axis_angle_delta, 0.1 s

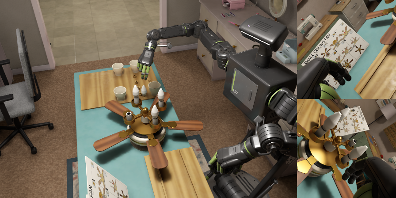R 385 -449 264, 25 0 -97, 58 80 16, 48, tips 15 16 124, 24 78 125, 7 79 125, -10 40 66, -22 39 59. L 433 346 368, 0 -1 -100, -82 57 0, 48, tips 15 -15 124, 24 -78 125, 6 -79 126, -9 -40 66, -22 -39 60. Base. Camera 916 843 1220, -30 -72 -63, -91 41 -4

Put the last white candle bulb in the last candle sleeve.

right position: -1.1 -4.2 -2.4; rotation: -0.31 0.39 0.87 10.1; gripper: 4.8; thumb: 0.0 -0.1 0.0; index: 0.0 0.1 0.0; middle: 0.0 0.1 0.0; ring: 0.0 0.0 0.0; little: 0.0 0.0 0.0
left position: 0.0 0.0 0.0; gripper: 4.9; thumb: 0.0 0.1 0.0; index: 0.0 0.0 0.0; middle: 0.0 -0.1 0.0; ring: 0.0 0.0 0.0; little: 0.0 0.0 -0.1
base: 0.0 0.0 0.0
